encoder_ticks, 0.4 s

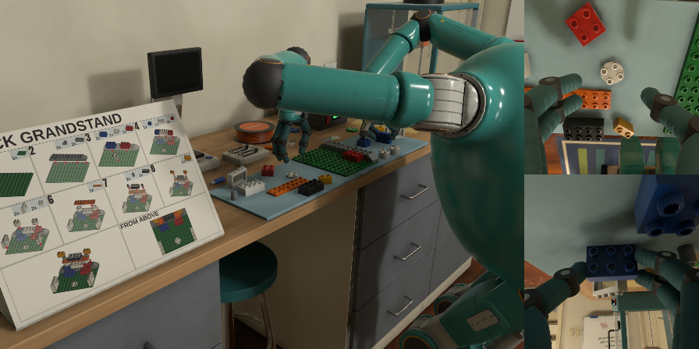R joints 131 46 -112 113 92 -99 84, 444 -213 35, 6 -68 -73, 100 9 0, 43, tips 0 -30 145, 12 30 146, -12 30 146. L joints 106 77 -70 117 -83 88 -25, 462 212 77, 1 0 -100, 0 -100 0, 57, tips 0 38 146, 12 -36 147, -12 -37 147. Torso joints 375. Base. Camera -319 1129 494, 65 -67 -37, -72 -70 0
3540,2567,773,3332,3098,920,3009,43,0,-30,145,12,30,146,-12,30,146,3257,2925,1253,3384,1104,3051,1765,57,0,38,146,12,-36,147,-12,-37,147,375,0,0,2048

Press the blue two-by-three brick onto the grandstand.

3561,2603,780,3351,3111,943,2989,28,0,-17,143,12,20,145,-12,20,144,3258,2925,1254,3384,1104,3052,1766,57,0,38,146,12,-36,147,-12,-36,147,374,0,0,2048
